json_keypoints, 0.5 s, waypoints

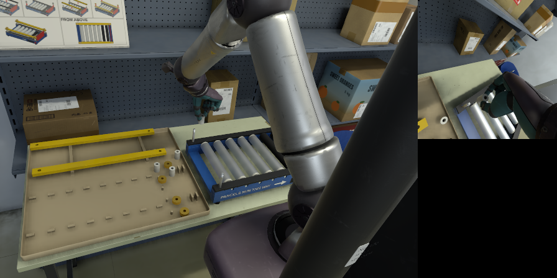R 599 -15 182, 2 -2 -100, 50 -87 3, 6, tips 15 33 124, 15 63 125, 6 44 63, -10 42 56, -22 42 51. Base. Camera -157 358 710, 71 -38 -59, -39 -91 13
{"arm": {"points": [597.1, -12.2, 301.7, 593.0, -4.1, 181.4, 605.7, -26.2, 182.2], "thumb": [15.5, 33.0, 124.0], "index": [15.3, 63.0, 124.8], "middle": [6.3, 44.2, 63.1], "ring": [-9.7, 41.5, 56.3], "little": [-21.9, 41.5, 51.1]}, "base": [0.0, 0.0, 0.000]}

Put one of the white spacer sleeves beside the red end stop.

{"arm": {"points": [599.6, -162.9, 310.7, 597.1, -157.4, 190.5, 607.1, -174.8, 191.1], "thumb": [15.4, 41.0, 121.5], "index": [16.2, 55.5, 122.6], "middle": [6.3, 45.2, 62.5], "ring": [-9.8, 43.4, 55.6], "little": [-21.5, 41.5, 50.9]}}
